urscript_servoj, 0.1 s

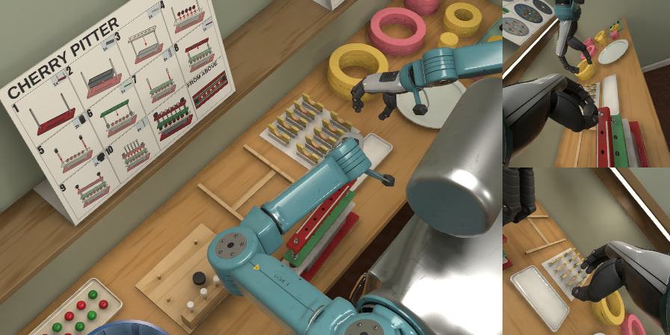R joints 27 90 -45 128 50 -40 42, 396 -354 202, 7 1 -100, 97 23 7, 41, tips 15 19 125, 24 75 125, 7 75 126. L joints 70 -1 -87 101 40 -68 46, 338 -182 206, 4 -6 -100, -52 85 -8, 22, tips 15 -27 124, 24 -64 125, 6 -64 126. Torso joints 439. Base. Camera -44 588 1383, 38 -44 -82, -76 -65 0
servoj([0.4763, 1.5773, -0.7793, 2.2359, 0.8767, -0.6940, 0.7375]) # right
rq_move(146) # right
set_thumb([0.015, 0.019, 0.125]) # right
set_index([0.024, 0.075, 0.125]) # right
set_middle([0.007, 0.075, 0.126]) # right
servoj([1.2157, -0.0241, -1.5126, 1.7712, 0.6901, -1.1792, 0.7990]) # left
rq_move(196) # left
set_thumb([0.015, -0.027, 0.124]) # left
set_index([0.024, -0.064, 0.125]) # left
set_middle([0.006, -0.064, 0.126]) # left
set_torso([0.439])
set_base([0.000, 0.000, 0.0000])

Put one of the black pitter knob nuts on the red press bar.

servoj([0.4761, 1.5785, -0.7795, 2.2360, 0.8771, -0.6921, 0.7376]) # right
rq_move(144) # right
set_thumb([0.015, 0.018, 0.125]) # right
set_index([0.024, 0.076, 0.125]) # right
set_middle([0.007, 0.075, 0.125]) # right
servoj([1.2113, -0.0376, -1.5156, 1.7610, 0.6823, -1.1783, 0.8019]) # left
rq_move(236) # left
set_thumb([0.016, -0.043, 0.120]) # left
set_index([0.023, -0.058, 0.124]) # left
set_middle([0.006, -0.057, 0.123]) # left
set_base([0.000, 0.000, -0.0001])
